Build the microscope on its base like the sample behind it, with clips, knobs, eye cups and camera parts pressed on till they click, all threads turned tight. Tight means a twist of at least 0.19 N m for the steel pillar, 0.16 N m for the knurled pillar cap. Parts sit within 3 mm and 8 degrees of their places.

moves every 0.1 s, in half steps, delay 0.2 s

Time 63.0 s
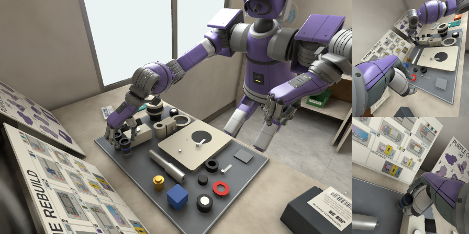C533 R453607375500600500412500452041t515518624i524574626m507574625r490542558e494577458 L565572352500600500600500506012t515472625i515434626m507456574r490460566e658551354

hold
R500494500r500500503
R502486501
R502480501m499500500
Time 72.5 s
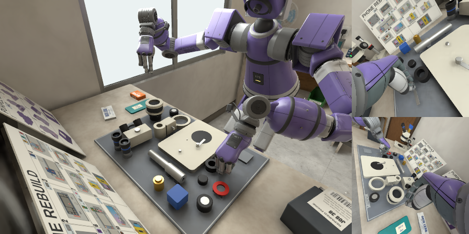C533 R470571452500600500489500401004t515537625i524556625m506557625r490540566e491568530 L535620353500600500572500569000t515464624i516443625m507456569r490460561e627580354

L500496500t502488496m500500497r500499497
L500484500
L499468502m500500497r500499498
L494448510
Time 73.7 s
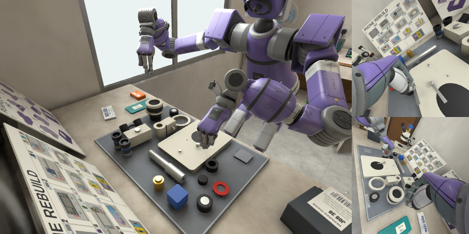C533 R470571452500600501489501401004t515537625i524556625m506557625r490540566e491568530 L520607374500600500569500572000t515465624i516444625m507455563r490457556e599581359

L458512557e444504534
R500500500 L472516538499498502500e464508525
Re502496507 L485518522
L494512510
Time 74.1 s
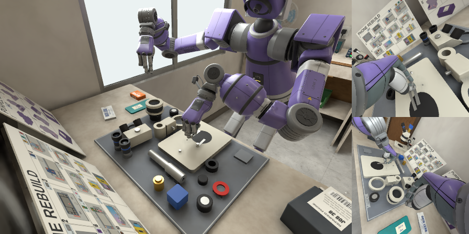C533 R470571452500600501489501401004t515537625i524556625m506557625r490540566e491568530 L509609388500600500567500574000t515465624i516444625m507455563r490457556e586583366

hold
L500502500
hold
hold
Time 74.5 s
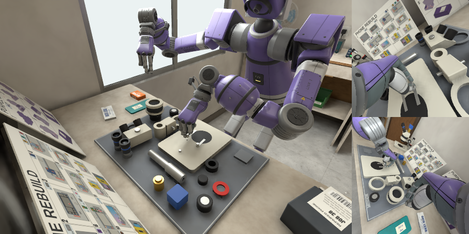C533 R470571452500600500489500401004t515537625i524556625m506557625r490540566e491567530 L508611390500600500567500574000t515465624i516444625m507455563r490457556e585584367

L501504498500502500500
L501508498503502499500
L501508498503502499500
L500508500
L500510500
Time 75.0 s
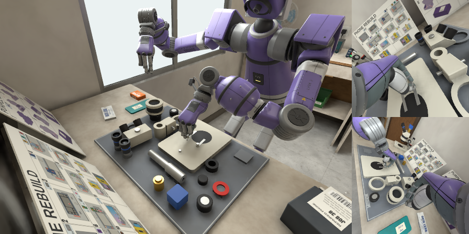C533 R470571452500600500489500401004t515537625i524556625m506557625r490540566e491567530 L508613390500600501567499574000t515465624i516444625m507455563r490457556e586584367

L500510500
L500510500
L500510500
hold
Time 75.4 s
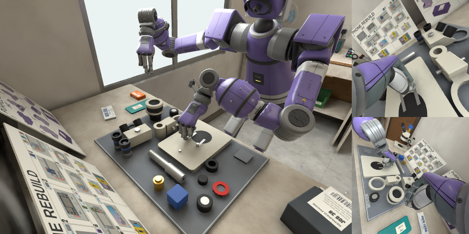C533 R470571452500600500489500401004t515537625i524556625m506557625r490540566e491567530 L508614390500600501568499573000t515465624i516443625m507455563r490457556e587585367

hold
L500500500
hold
hold
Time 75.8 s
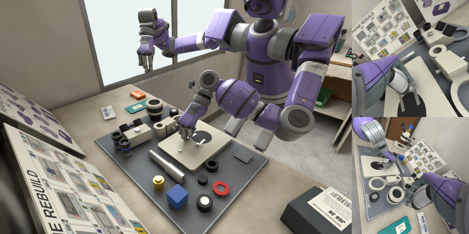C533 R470571452500600500489500401004t515537625i524556625m506557625r490540566e491567530 L508615390500600501568500573000t515465624i516444625m507455563r490457556e587585367

hold
hold
hold
Lt501493498i501507498
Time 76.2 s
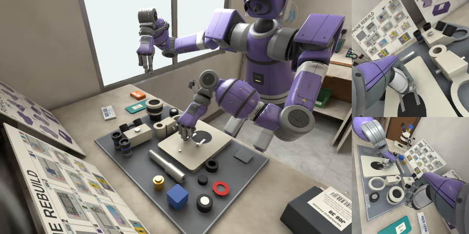C533 R470571452500600500489500401004t515537625i524556625m506557625r490540566e491567530 L508615390500600501568499573000t515465624i516444625m507455563r490457556e587585367

Lt500499500i500501500
Lt500501500i500499500
Lt500502500i500499500
L501502498t500502500i500498500
Lt500502500i499498500
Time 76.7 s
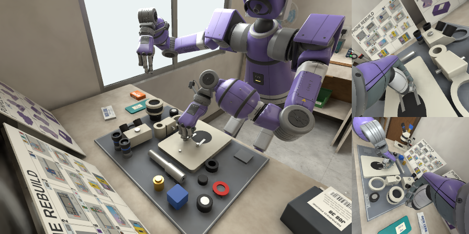C533 R470571452500600500489500401004t515537625i524556625m506557625r490540566e491567530 L508615390500600501568499573003t515467624i516442626m507455563r490457556e587585368

Lt500506500i499493500m500500502r500501503
Lt500506500m500501506r500503506
Lt500503500m500501504r500503507
Lm499501506r500501506
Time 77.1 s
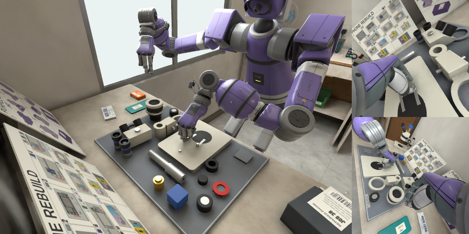C533 R470571452500600500489500401004t515537625i524556625m506557625r490540566e491567530 L508615390500600501568499573011t515472624i515436626m507455566r490458559e587585367

Lm499501505r500500504
Lm499500505
Lm500500502
Lm500500502r500500501
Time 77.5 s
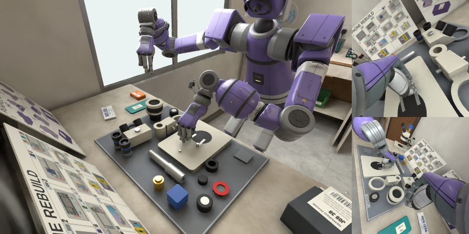C533 R470571452500600500489500401004t515537625i524556625m506557625r490540566e491567530 L508615390500600501568499573012t515472624i515434626m506457573r490460565e587585367

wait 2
L500496500
L500488500
L499482502
L499482502
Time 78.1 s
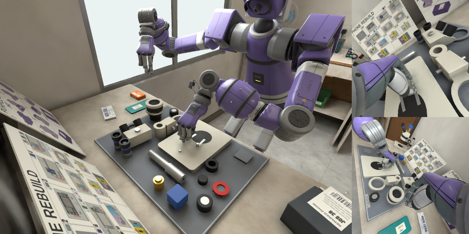C533 R470571452500600500489500401004t515537625i524556625m506557625r490540566e491567530 L508614390500600501568499573012t515472624i515434626m506457574r490460566e586585367

L500488500
L500494500
hold
hold
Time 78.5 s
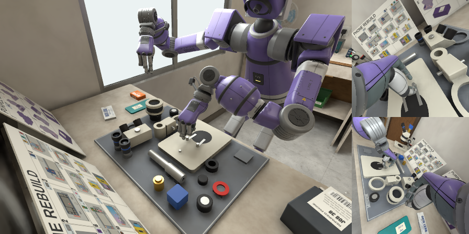C533 R470571452500600500489500401004t515537625i524556625m506557625r490540566e491567530 L508611390500600501568499573012t515472624i515434626m506457574r490460566e586584367

hold
Lt503498500i500498500m500500501
Lt525487498i499478500m500501511r500501505
Lt545469486i502452493m498475543r499494530
Lt546452470i507436478m496423546r495456553
Lt523444458i508451476m499393512r494411535
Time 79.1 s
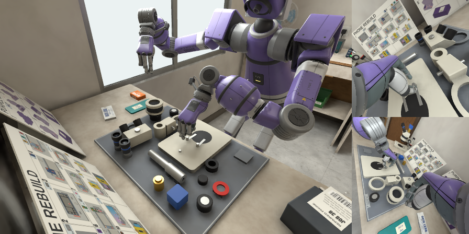C533 R470571452500600500489500401004t515537625i524556625m506557625r490540566e491567530 L508611390500600501568499573011t531465624i515421626m506458582r490461570e586584367

Lt496452460i509474483m501417483r494407501
Lt488472477i506491492r497443481
Lt491490493i503498498m500497497
Lt497505506i495517514m499522515r500499499
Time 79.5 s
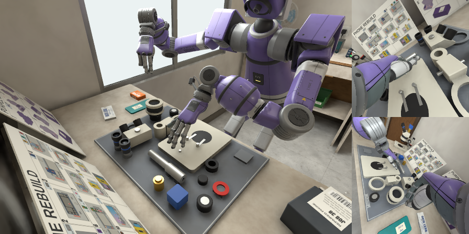C533 R470571452500600500489500401004t515537625i524556625m506557625r490540566e491567530 L508611390500600501568499573031t564402577i524361602m504351607r483368610e586584367

Lt495520513i491547524m499568519r502540518
Lt486533512i493575520m501596485r505586503
Lt474542503i497565507m503578458r506589466
Lt471538494m502536457r505553449
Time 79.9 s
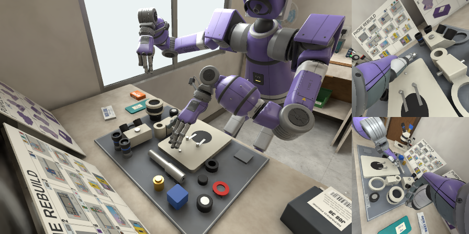C533 R470571452500600500489500401004t515537625i524556625m506557625r490540566e491567530 L508611390500600501568499573000t555410585i518396624m503399626r484386617e586584367

Lt479526495i500512498r502515463
Lt490512496i500505499m500502493
Lt496505498i500505499m500500494r500501495
L500500500499500502500t498503498i500505498
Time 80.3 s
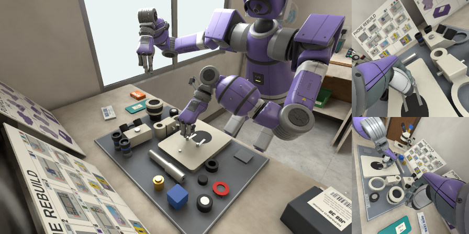C533 R470571452500600500489500401004t515537625i524556625m506557625r490540566e491567530 L508611390500600501568499573000t524452582i517446626m506456579r490460570e586584367

L502498501496500505500t498502499
L506498502492500510500
L507496505489498517500
L507496505487498523500
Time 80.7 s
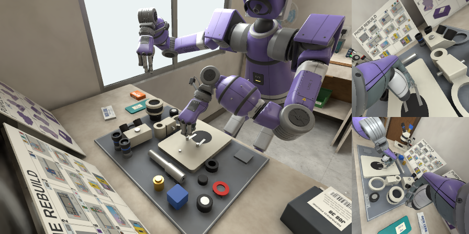C533 R470571452500600500489500401004t515537625i524556625m506557625r490540566e491567530 L508611390497600499568503573000t521456580i517452624m506456574r490460567e587584367

L509498506484498524500
L507498505485498522500
L507500505487498521500
L505502504489498517500e512506498
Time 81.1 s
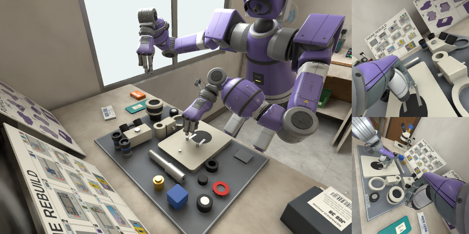C533 R470571452500600500489500401004t515537625i524556625m506557625r490540566e491567530 L509610391481597488565521573000t521456580i517452624m506456574r490460567e591587367

L506506502
L504508501497500503500
hold
hold
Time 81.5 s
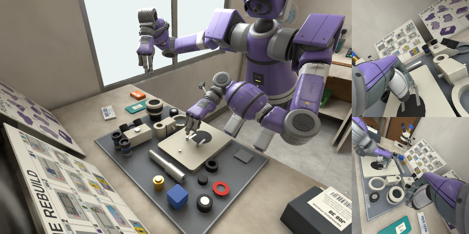C533 R470571452500600500489500401004t515537625i524556625m506557625r490540566e491567530 L510611391472594482561532572000t521456580i517452624m506456574r490460567e593589366

hold
L500508500
L500514500
L502516501
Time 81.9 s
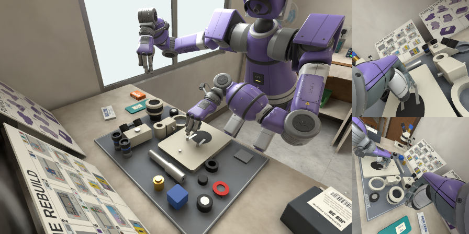C533 R470571452500600500489500401004t515537625i524556625m506557625r490540566e491567530 L510612391472594481561533572000t521456580i517452624m506456574r490460567e593589367

L502514501i500497501
L504520500
L503526499i500501500
Li500502500
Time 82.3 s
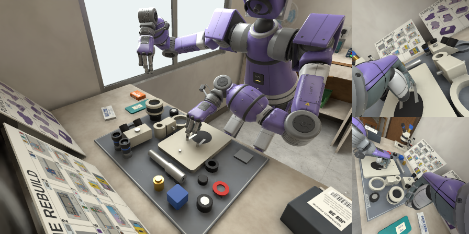C533 R470571452500600500489500401004t515537625i524556625m506557625r490540566e491567530 L510613391470594481561534572000t521456580i517450625m506456574r490460567e594590367

L503524499i500503500
Li500501500
Li500503499
L501522496
L501510496
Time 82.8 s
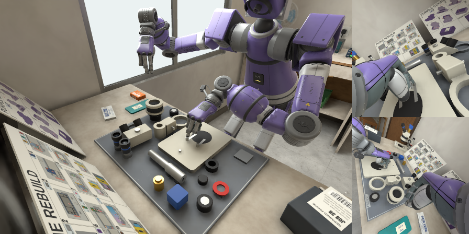C533 R470571452500600500489500401004t515537625i524556625m506557625r490540566e491567530 L510613392470593481561535571000t521456580i517451625m506456574r490460567e594590367

L502498494
L510486485e508486486
L524478473i500502499e522482477
L533484466i500499500e539486472
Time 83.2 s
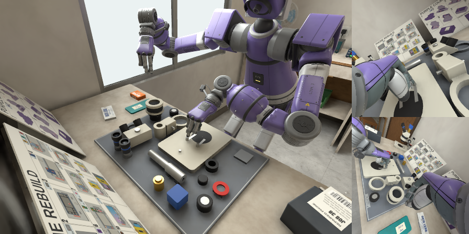C533 R470572452500600500489500401004t515537625i524556625m506557625r490540566e491567530 L511613391472594481561533572000t521456580i517453624m506456574r490460567e595589366

L537494461e549488474
L527504470i500499501e542492482
L517510483i500501500e527498491
L507510494i500501500
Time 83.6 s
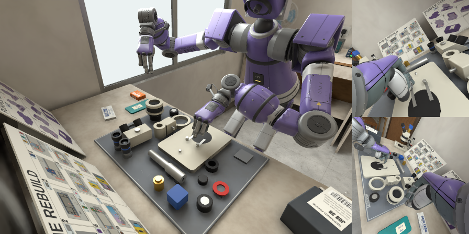C533 R470571452500600500489500401004t515537625i524556625m506557625r490540566e491567530 L518610383472594481561533572000t521456580i517453624m506456574r490460567e604586360

Li500499500
L500500500
hold
L500500500i500498501
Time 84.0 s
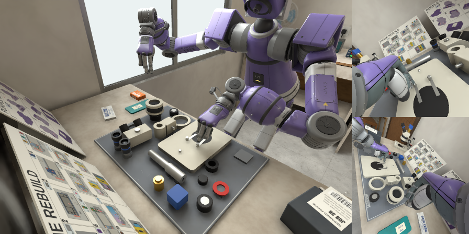C533 R470571452500600500489500401004t515537625i524556625m506557625r490540566e491567530 L519612382472594481561533572000t521456580i518454624m506456574r490460567e605587360

L500506500i500498501
L500512500
L500512500500502500500i499499500
L501506498500506500500
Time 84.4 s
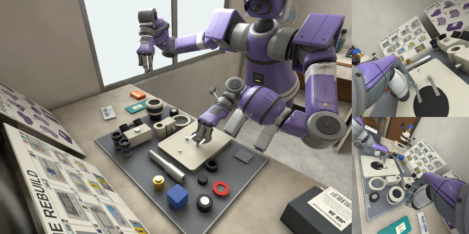C533 R470571452500600500489500401004t515537625i524556625m506557625r490540566e491567530 L519612382472594481561533572000t521456580i518453624m506456574r490460567e606587360

L503506499500512500500
L503504497500516500500i500498501
L503504499501516498500
L501506498501512498500
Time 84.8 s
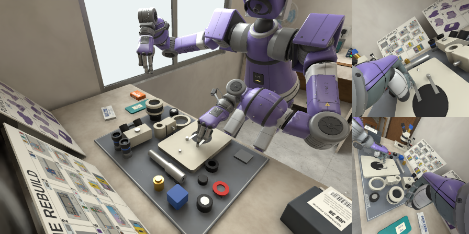C533 R470571452500600500489500401004t515537625i524556625m506557625r490540566e491567530 L519613382470594483566534568000t521456580i517454624m506456574r490460567e609586359

Li499498501
hold
hold
L501506498i500499500
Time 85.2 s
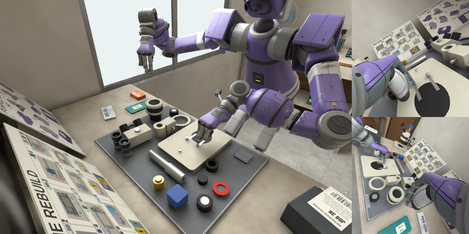C533 R470571452500600500489500401004t515537625i524556625m506557625r490540566e491567530 L519613382469594485570533563000t521456580i517452624m506456574r490460567e611585358

Li499500500
L501512498i500501500
L503518499i500501500
L503522499i499498501
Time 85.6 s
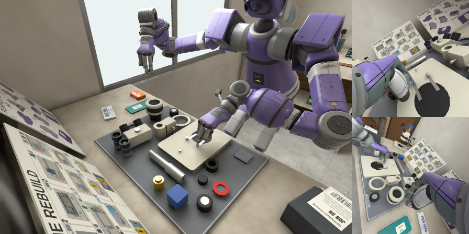C533 R470571452500600500489500401004t515537625i524556625m506557625r490540566e491567530 L519613382469594485570533563000t521456580i517452624m506456574r490460567e611585358

L503526499501500498500
hold
hold
Li499498501
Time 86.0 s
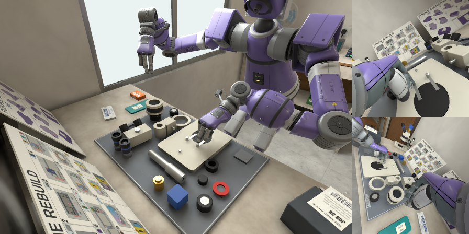C533 R470571452500600500489500401004t515537625i524556625m506557625r490540566e491567530 L519613382467593485570535563000t521456580i517452624m506456574r490460567e612586358

hold
L501528496
L501534496e502502501
L503538497i500499500
L503538497i499500500
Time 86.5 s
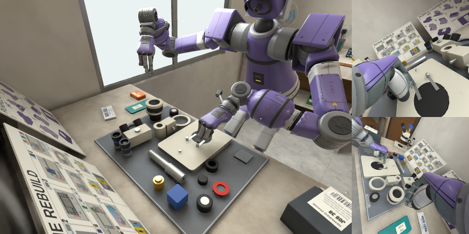C533 R470571452500600500489500401004t515537625i524556625m506557625r490540566e491567530 L519613382467593485570535562000t521456580i517452625m506456574r490460567e612585358

Li500499500
Li500499500
Li499500500
Li500499500
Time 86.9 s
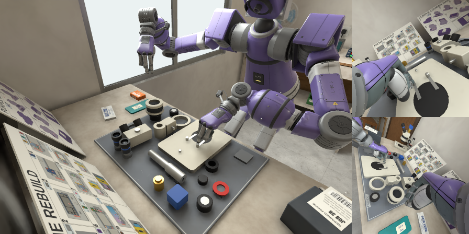C533 R470571452500600500489500401004t515537625i524556625m506557625r490540566e491567530 L520613382466593484570536562000t521456580i517451625m506456574r490460567e612585358

L501526496
L500514496
L498496495i500502500
L497478497
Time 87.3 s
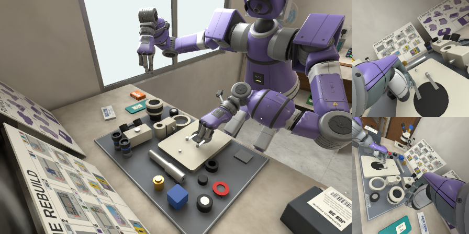C533 R470571452500600500489500401004t515537625i524556625m506557625r490540566e491568530 L520613382467593484570535562000t521456580i517450625m506456574r490460567e612585358

L496468499
L497474501
L500486500
hold
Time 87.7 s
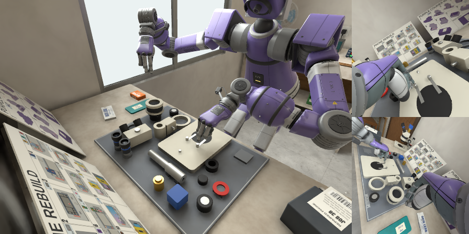C533 R470571452500600500489500401004t515537625i524556625m506557625r490540566e491567530 L519609382469594485570533563000t521456580i517452625m506456574r490460567e610583357

hold
hold
Lt500499502i500497501
Lt499501518i498483504
Lt497519538i498463504
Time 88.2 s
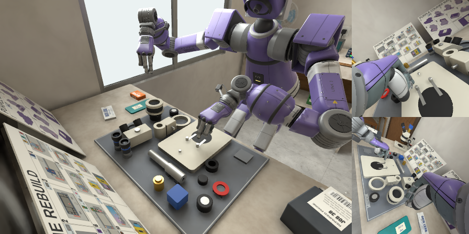C533 R470571452500600500489500401004t515537625i524556625m506557625r490540566e491567530 L519608382469594485570533563000t521456581i517451625m506456574r490460567e610583357

Lt495542540i498452499
Lt496552523i500461495
hold
Lt499519498
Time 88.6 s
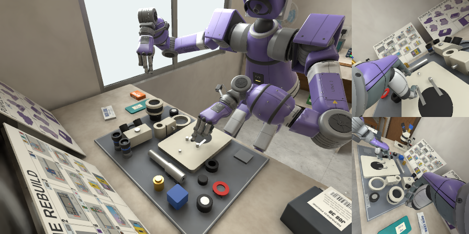C533 R470571452500600500489500401004t515537625i524556625m506557625r490540566e491567530 L519608382469594485570533563048t516493625i515404626m506456574r490460567e610583357

hold
hold
hold
L484498496501500496500t500495501i500505500
L464496492503498493500t500489501i500511500e465488501
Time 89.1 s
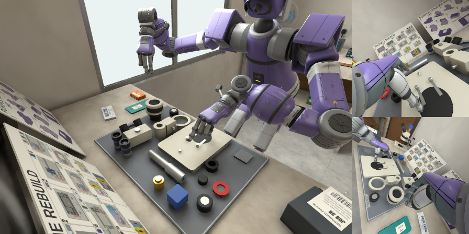C533 R470571452500600500489500401004t515537625i524556625m506557625r490540566e491567530 L519608382469594485570533563070t515512623i515398625m506456574r490460567e610583357

L441496487506498490500t500485501i500510500e442482505
L423496482508498484500t500487500i500506499e427480512
L413494481509496482500t500488500i500507499e417476519
L407490480509496482500t500487500i500511500
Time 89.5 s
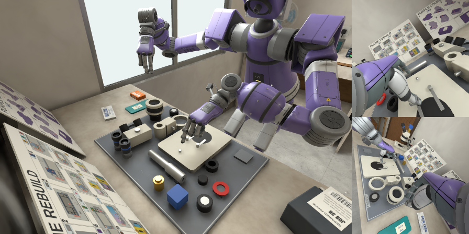C533 R470571452500600500489500401004t515537625i524556625m506557625r490540566e491568530 L508607379478597489572524565049t515497624i515410626m506456574r490460567e598580358

L403492479510498480500t500488500i500511500
L405494480510498480500t500489500i500512500
L415496481509496482500t500499500i500503500
L429502483508496486500t500497499i500505499m500500499r500499499
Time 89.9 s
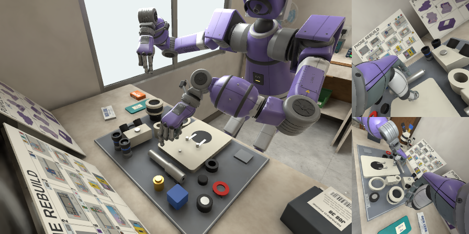C533 R470571452500600501489501401004t515537625i524556625m506557625r490540566e491567530 L487606375493600497573507568028t515482624i515423626m506456574r490460567e579573366

L453510488t500501500i500503500m500500501
L476514495t500497500i500504500m500500501
L491510496t500497500
L496504499500500500500t500498500i500502500
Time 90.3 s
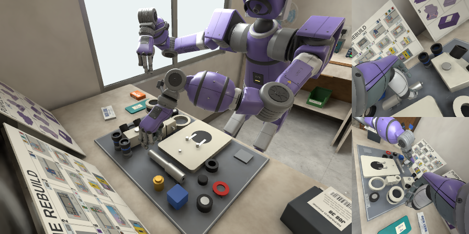C533 R470571452500600501489501401004t515537625i524556625m506557625r490540566e491567530 L477607373500600500572500570024t515481624i515428625m506456574r490459566e568569373

L500502500t500494499i500507499m500500498r500500499
Lt499500500i500501500m500500499r500500501
L500502500t500495499i500505499r501500500
L500512500t500501501i500497501m500500501r500500501
